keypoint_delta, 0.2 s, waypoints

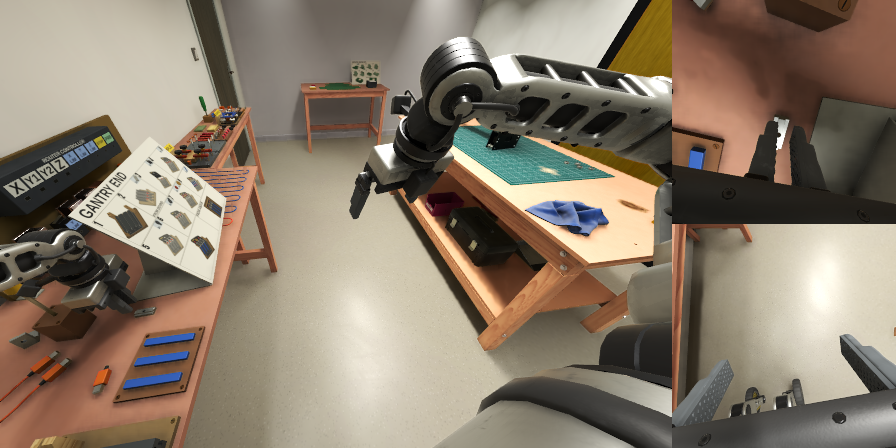R 88 231 334, -15 93 34, 91 0 40, 110. L -503 495 288, -1 100 5, -22 -5 97, 14. Base. Camera 542, 0 64 77, 100 0 0

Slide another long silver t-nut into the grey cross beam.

L497515498 B499500500
